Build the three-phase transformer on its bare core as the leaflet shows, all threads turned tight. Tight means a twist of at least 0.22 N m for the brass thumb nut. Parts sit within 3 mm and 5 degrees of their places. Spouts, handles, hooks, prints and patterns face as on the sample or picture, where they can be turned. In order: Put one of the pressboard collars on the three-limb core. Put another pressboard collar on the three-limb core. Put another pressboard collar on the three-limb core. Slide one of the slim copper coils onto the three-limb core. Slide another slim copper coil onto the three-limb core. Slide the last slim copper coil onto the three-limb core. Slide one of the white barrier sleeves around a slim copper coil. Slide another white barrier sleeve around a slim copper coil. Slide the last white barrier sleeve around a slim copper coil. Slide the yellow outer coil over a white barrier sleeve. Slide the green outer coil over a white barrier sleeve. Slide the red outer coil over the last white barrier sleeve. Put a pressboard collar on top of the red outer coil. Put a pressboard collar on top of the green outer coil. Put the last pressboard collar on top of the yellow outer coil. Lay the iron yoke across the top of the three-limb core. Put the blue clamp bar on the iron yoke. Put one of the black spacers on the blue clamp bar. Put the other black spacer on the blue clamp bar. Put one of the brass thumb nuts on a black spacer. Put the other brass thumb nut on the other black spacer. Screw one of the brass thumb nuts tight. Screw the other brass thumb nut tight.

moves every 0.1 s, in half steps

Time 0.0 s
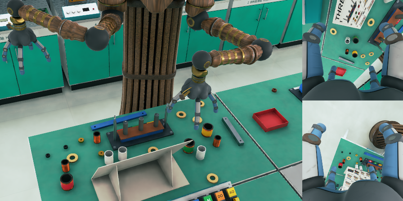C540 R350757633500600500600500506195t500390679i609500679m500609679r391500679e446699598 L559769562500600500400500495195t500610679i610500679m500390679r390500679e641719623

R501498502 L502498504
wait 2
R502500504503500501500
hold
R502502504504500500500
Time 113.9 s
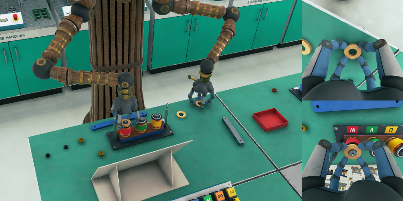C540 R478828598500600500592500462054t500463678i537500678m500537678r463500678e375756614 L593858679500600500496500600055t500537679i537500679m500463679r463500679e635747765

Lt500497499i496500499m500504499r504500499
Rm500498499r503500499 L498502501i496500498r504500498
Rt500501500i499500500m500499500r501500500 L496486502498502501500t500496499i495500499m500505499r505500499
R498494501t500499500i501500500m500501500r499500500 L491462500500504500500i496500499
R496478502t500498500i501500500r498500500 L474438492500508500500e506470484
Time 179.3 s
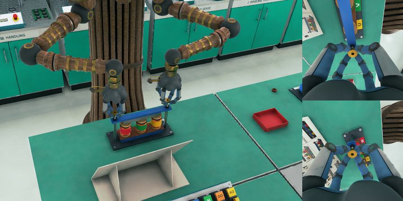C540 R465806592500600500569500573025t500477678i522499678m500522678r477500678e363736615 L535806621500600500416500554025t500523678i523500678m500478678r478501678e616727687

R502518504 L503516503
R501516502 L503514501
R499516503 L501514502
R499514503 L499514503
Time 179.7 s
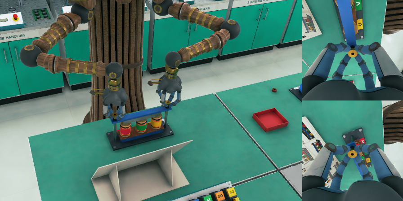C540 R465811592500600500569500573025t500477678i522499678m500522678r477500678e363739616 L535811621500600500416500554025t500523678i523500678m500478678r478501678e616729687

L500508504
hold
hold
R500500504500540500500t500510495m501486493r516500492 L502500504499536498500
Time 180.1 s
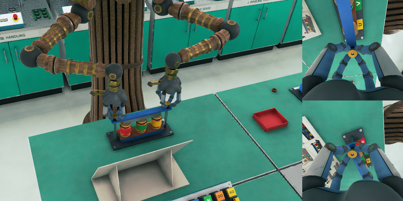C540 R465812592500600500569500573025t500477678i522499678m500522678r477500678e363739616 L535812621500600500416500554025t500523678i523500678m500478678r478501678e616730687

R500500504500582500500e504506498 L502500504499574498500
R500498504500596500500 L502500504500588500500
R500498504500596500500 L502500504500590500500
R500500504500596500500e506516499 L502500504500590500500
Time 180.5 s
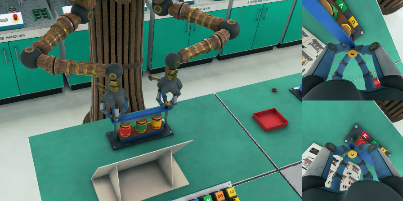C540 R465812592500600499599500516025t500477678i522499678m500522678r477500678e363741616 L535812621500600500461500592025t500523678i523500678m500478678r478501677e616729687

R500500504500596500500 L502498504499590498500
R500498504502598499500e504516500 L502498504499590498500
R498498505502598499500i485500492 L502498504500590500500i486501493m499514493r514501493
R498500505500596500500 L502500504500590500500t500495498i493501497m499507497r507501497e496506495
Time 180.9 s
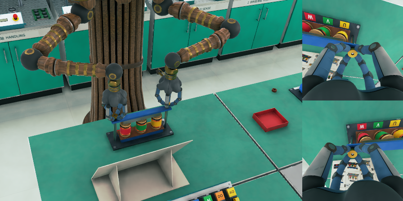C540 R465812592500600500584500446025t500477677i522500678m501522678r477500678e363744616 L535812621500600500527500596025t500523677i523500678m500478678r478501678e616727687

R500498504500596500500 L502500504499590498500t500501500i500500501m501500500r501500500
R500498504500596500500e506516499 L502500504499570498500i501500500m500499500r499500500
R500498504500598500500m500485491r516499491 L502500504500534500500t500502500i502500500m500499500r499500500
R500498504502598499500e506514499 Lt500502500i502500499m500499499r498500499
